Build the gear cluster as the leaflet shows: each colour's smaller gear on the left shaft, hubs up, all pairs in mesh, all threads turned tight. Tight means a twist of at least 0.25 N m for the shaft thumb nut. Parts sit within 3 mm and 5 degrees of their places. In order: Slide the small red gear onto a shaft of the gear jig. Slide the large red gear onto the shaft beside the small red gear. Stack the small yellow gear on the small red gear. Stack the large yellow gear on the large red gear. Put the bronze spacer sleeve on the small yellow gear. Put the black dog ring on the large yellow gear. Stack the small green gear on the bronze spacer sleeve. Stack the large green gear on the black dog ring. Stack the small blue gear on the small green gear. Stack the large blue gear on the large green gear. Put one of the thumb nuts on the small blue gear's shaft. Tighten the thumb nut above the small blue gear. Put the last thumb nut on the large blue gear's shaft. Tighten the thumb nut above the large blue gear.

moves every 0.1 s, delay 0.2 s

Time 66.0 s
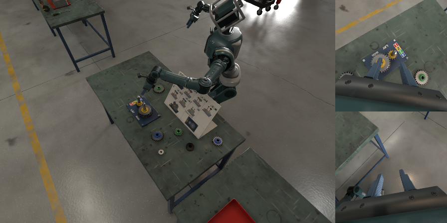C553 R546748691450587498497500600045e643729705 L456747480451587511523500597048e554710455

L497470504500516500500
L499475504500513500500
L500481504500508500500
L500489502
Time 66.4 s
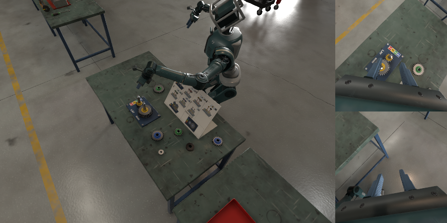C553 R546748691450587498497500600045e643729705 L453733481456587523547500588048e549706459

L500496501500501500500
L500500500
hold
hold
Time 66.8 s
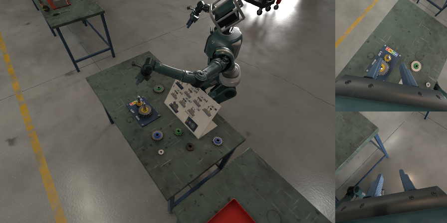C553 R546748692450587498497500600045e643729705 L453728482458587527554500584048e547704461

hold
hold
L500501499
L500501498
L500501499
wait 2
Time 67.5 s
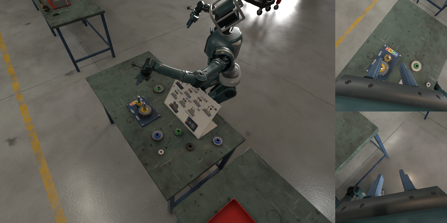C553 R546748691450587498497500600045e643729705 L453728482458587527554500584048e547704461

hold
B500499502
B501496506
B501493509
B502491512
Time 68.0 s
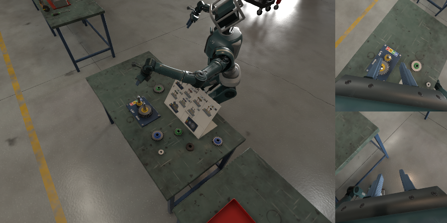C553 R546748691450587498496500600045e643729705 L453728481458587527554500584048e547705461

B502488516
B503485520
B504483523
B504481526
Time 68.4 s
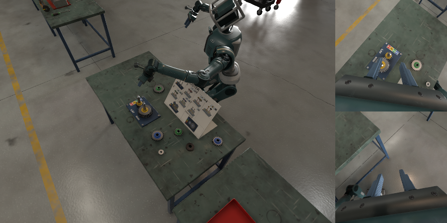C553 R541748693450587496492500600045e638729710 L457728479457587525550500587048e551705463

B505479529
B505476532
B506474535
B506473537
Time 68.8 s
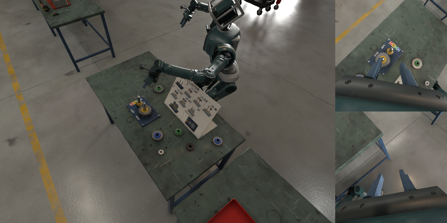C553 R530748695451587492484500599045e626729720 L465728475455587521542500591048e560705466

B507471539
B508469542
B508468545
B508466547
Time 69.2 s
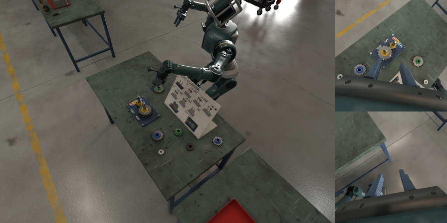C553 R516748697452587486472500596045e608729733 L477728471453587516531500595048e572705473

B508465548
B509464549
B509464550
B509463551
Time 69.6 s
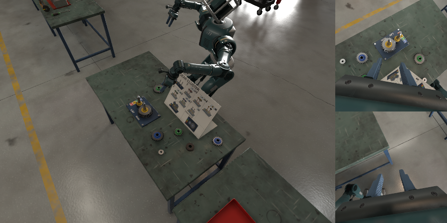C553 R497748697455587479458500591045e584729745 L492728467451587508517500599048e586705483

B509462552
B509462552
B509461553
B510461552
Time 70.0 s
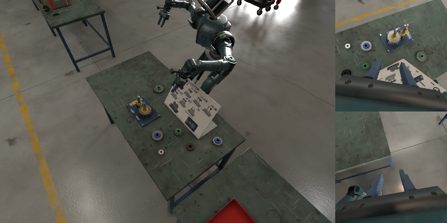C553 R478748694458587472444500583045e556729755 L509728466450587501501500600048e599705497

B510462552
B509462552
B509462551
B509463550
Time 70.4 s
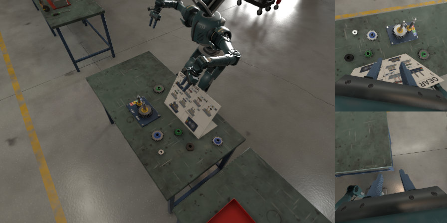C553 R456748686464587465430500571045e518729761 L529728468451587491483500598048e612705517

B509465549
B508466548
B508467546
B507468543
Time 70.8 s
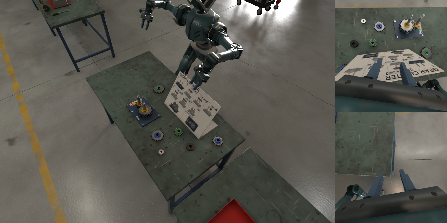C553 R441748678469587460421500561045e496729761 L542728472453587485470500595048e618705529

B507469541
B507471538
B506474536
B506476534
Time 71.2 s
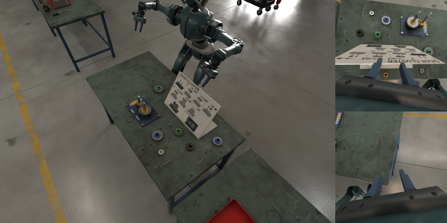C553 R426748667475587456413500549045e465729756 L557728478455587478456500590048e623705548

B505477531
B504479528
B504482525
B504484522
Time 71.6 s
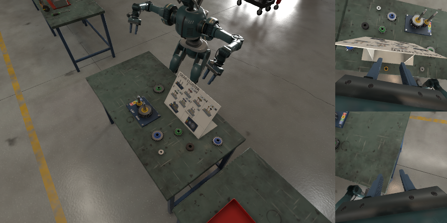C553 R418748659479587454409500541045e450729752 L565728483457587474448500586048e625705557

B503486518
B502489515
B502492511
B501495508
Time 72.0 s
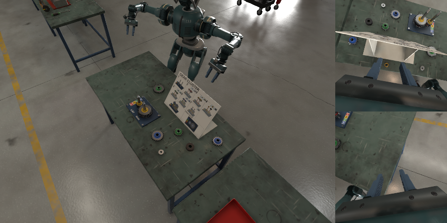C553 R412748653482587453406500535045e438729748 L570728487459587472443500582048e626705565

B500497504
hold
hold
hold
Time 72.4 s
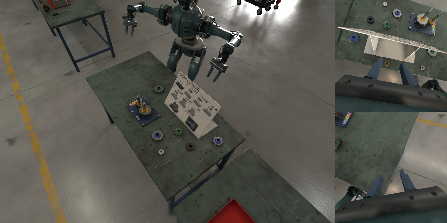C553 R411748652483587453406500533045e434729746 L572728488460587471441500581048e626705568

hold
hold
L500506500
L501514499
L505526496
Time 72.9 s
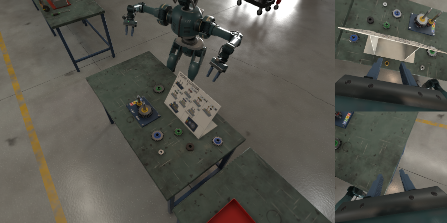C553 R411748652483587453406500533045e434729746 L572728488460587471441500581048e626704568

L509535494
L511542493
L510544493
L507545495
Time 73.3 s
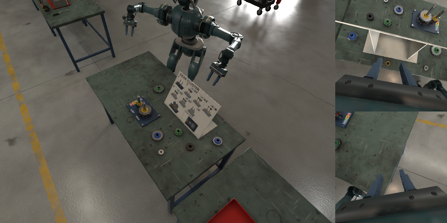C553 R411748652483587453406500533045e434729746 L574739487460587471441500581048e628709569

L504545497
L501545500
L498546502
L495546503
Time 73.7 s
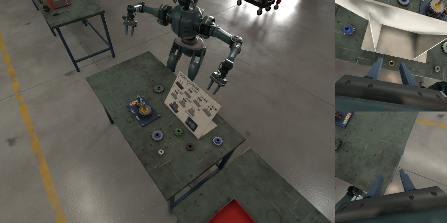C553 R411748652483587453406500533045e434729746 L577759484460587471441500581048e630715569

L492545504e497509497
L491542505499501500500
L491538505
L492527504500500500500
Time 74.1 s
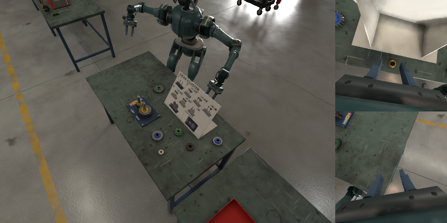C553 R411748652483587453406500533045e434729746 L575780485460587471441500581048e629721568

L495516502
L499508501
hold
hold
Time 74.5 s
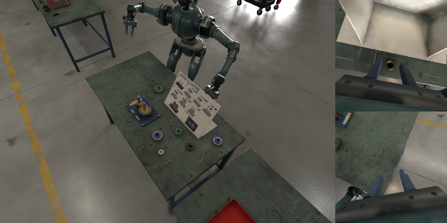C553 R411748652483587453406500533045e434729746 L572792487459587471442500581048e627724567

hold
hold
hold
L499499500
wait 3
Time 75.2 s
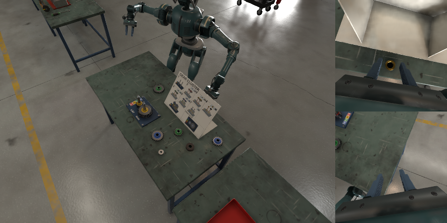C553 R411748652483587453406500533045e434729746 L572793487460587471442500581048e627725567

L499508500
L499517500
L499521500
L499520501
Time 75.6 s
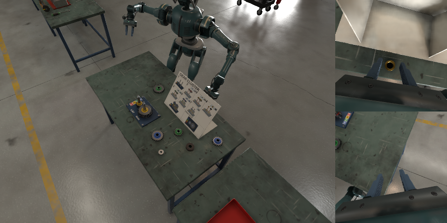C553 R411748652483587453406500533045e434729746 L571795487460587471442500581048e627725567

L500514500
L500508500
hold
L500501500
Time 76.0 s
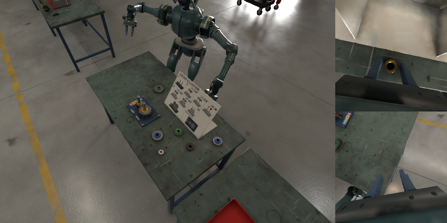C553 R411748652483587453406500533045e434729746 L571803487459587471442500581048e625729566

hold
hold
L500500500500500500460
L500500500500500500460
L500500500500500500460
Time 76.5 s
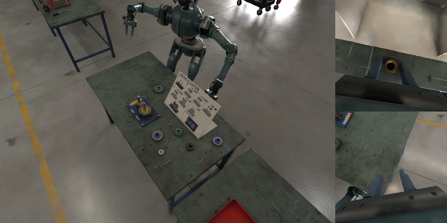C553 R411748652483587453406500533045e434729746 L571803487459587471442500581048e625729566

L500500500500500500465
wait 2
L500498500
L500492501
L499484503
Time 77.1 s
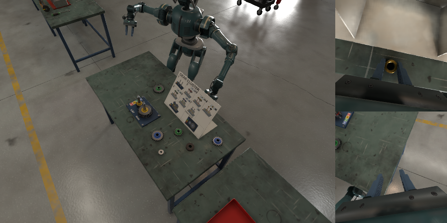C553 R411748652483587453406500533045e434729746 L571803487459587471442500581032e625729566

L496473511
L494464520500501500500
L489462531500507500500
L485466539501514500500
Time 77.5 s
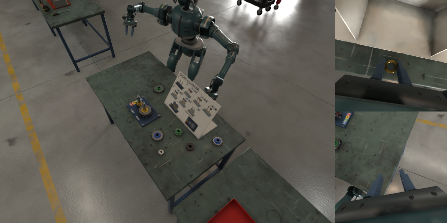C553 R411748652483587453406500533045e434729746 L570796489460587471442500581032e628726568

L481471542501518500500
L477474543501519501500
L474478544501519501500
L471480545501519500500e502494503
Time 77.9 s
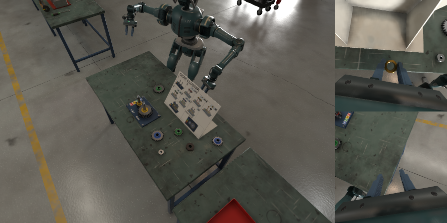C553 R411748652483587453406500533045e434729746 L564781506455587478457501590032e637721574

L469481544501519500500e498493499
L467483543501519501500e494494496
L465485541501519501500
L463485540500519500500
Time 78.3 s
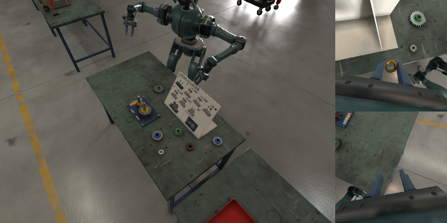C553 R411748652483587453406500533045e434728747 L552771525451587492484500599032e639718575

L462486539500518500500
L461487538500518500500
L460489536501518500500
L459490534501518501500e467491482
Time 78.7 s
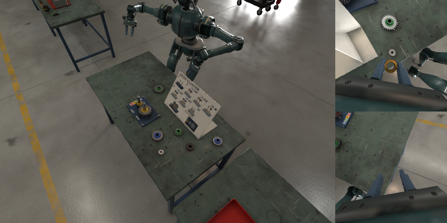C553 R411748652483587453406500533045e434729746 L536765543451587506513500599032e632716571

L458491533500518501500
L457491532500518500500
L457492531500518500500
L457493530500518501500
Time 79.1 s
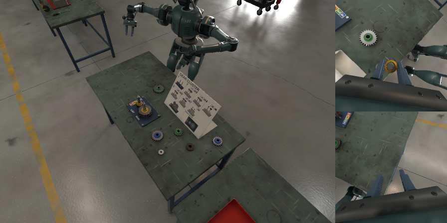C553 R411748652483587453406500533045e434729746 L518760559454587520540500592032e617713562

L456493530500518501500
L455494530500518500500e445496495
L456496530500518500500e443495500
L456497530500518501500
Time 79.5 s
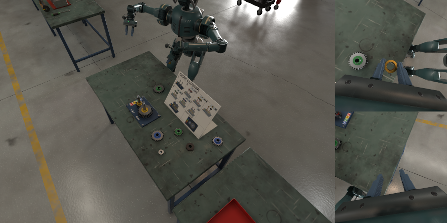C553 R411748652483587453406500533045e434729746 L499757573462587532564500577032e595712557

L459498529500517501500
L464499528500515500500
L474501522500509500500
L484501514
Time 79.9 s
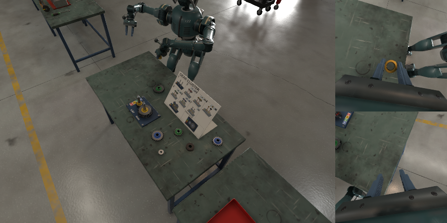C553 R411748652483587453406500534045e434729746 L480756587472587541583500556032e570711559

L493500506500501501500
hold
hold
hold
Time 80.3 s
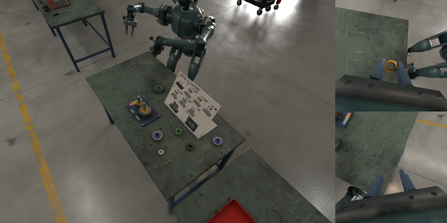C553 R411748652483587453406500533045e434729746 L472756594476587544587500548032e560712562

hold
B499497499
B497494498
B495491497
B494488496
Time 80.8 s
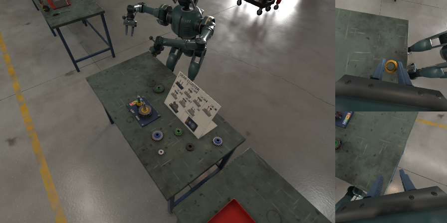C553 R411748652483587453406500534045e433729747 L471756594476587544588500548032e559712562

B492485495
B491482494
B490479493
B489477492
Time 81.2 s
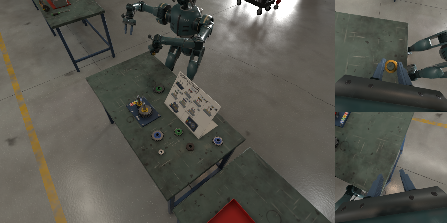C553 R407748659483587453406500535045e431729753 L467756600476587544588500547032e555712567

B487474492
B486472491
B485470490
B484469489
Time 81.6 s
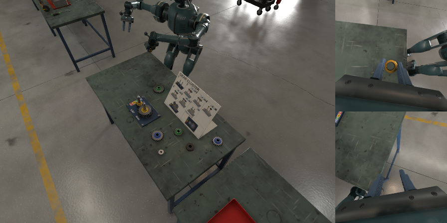C553 R401748672482587453407500537045e427729765 L459756612477587545589500545032e546712576

B483467489
B483465489
B482464488
B482463488
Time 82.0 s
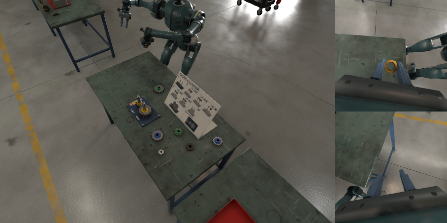C553 R393748690480587454408500540045e422729783 L449756628479587545591500542032e535712590

B482463488
B481462487
B480462487
B481462487
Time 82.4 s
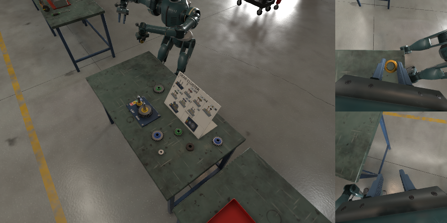C553 R384748711478587455410500543045e416729803 L438756647480587546592500539032e522712606

B481463488
B481463488
B482463488
B483464488
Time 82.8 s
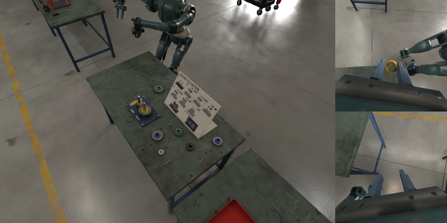C553 R375748733477587456412500547045e411729824 L427756667482587547594500535032e509712623

B483466488
B483468489
B485470490
B486471491
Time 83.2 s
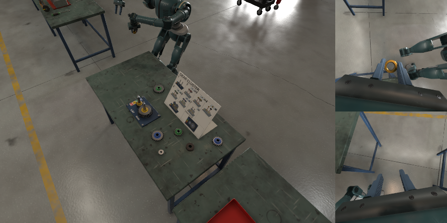C553 R368748755475587457413500550045e407729844 L417756687484587547595500532032e498712639

B487473491
B488476492
B489479493
B491481494
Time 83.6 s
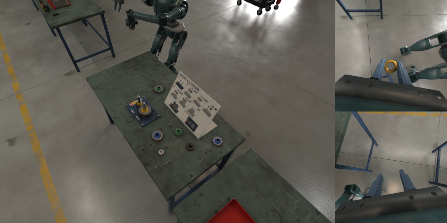C553 R363748773474587457415500553045e405729860 L410756703486587548596500529032e489712653

B492484495
B493487495
B495489496
B497492498
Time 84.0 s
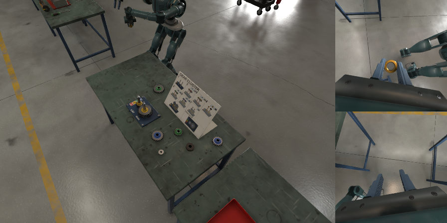C553 R359748784473586458416500554045e403729871 L405756714486587548596500527032e483712662

B498496499
hold
B502499500
B506497502
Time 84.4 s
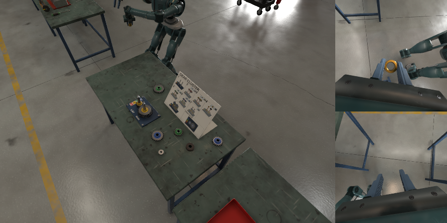C553 R358748789473587458417500555045e403729875 L403756718487587548597500526032e481712666

B510494503
B514492504
B517490505
B520488507
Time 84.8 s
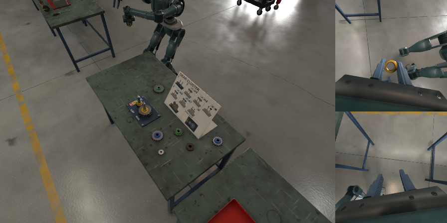C553 R356748788473586458416500555045e400729874 L401756717486587548596500527032e479712665

B524487508
B528485508
B531483509
B534481511
